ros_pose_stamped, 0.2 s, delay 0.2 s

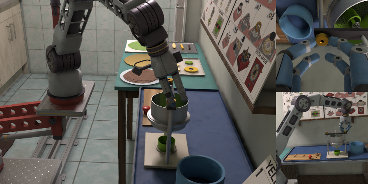R 781 -513 254, 40 2 -92, -4 100 1, 21, tips 19 -17 147, 18 19 147, -18 13 145, -18 -13 145. Camera 694 -1388 675, -3 91 -42, 100 4 2
pose: {position: {x: 0.7812, y: -0.5126, z: 0.2540}, orientation: {x: -0.020, y: 0.979, z: 0.008, w: 0.203}}
gripper: {position: 0.0205}
thumb: {thumb_x: 0.0186, thumb_y: -0.0175, thumb_z: 0.1469}
index: {index_x: 0.0184, index_y: 0.0190, index_z: 0.1469}
middle: {middle_x: -0.0184, middle_y: 0.0131, middle_z: 0.1450}
ring: {ring_x: -0.0184, ring_y: -0.0130, ring_z: 0.1452}

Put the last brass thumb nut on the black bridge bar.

pose: {position: {x: 0.7810, y: -0.5126, z: 0.2538}, orientation: {x: -0.026, y: 0.979, z: 0.009, w: 0.203}}
gripper: {position: 0.0196}
thumb: {thumb_x: 0.0186, thumb_y: -0.0179, thumb_z: 0.1467}
index: {index_x: 0.0184, index_y: 0.0188, index_z: 0.1474}
middle: {middle_x: -0.0184, middle_y: 0.0149, middle_z: 0.1457}
ring: {ring_x: -0.0184, ring_y: -0.0142, ring_z: 0.1460}
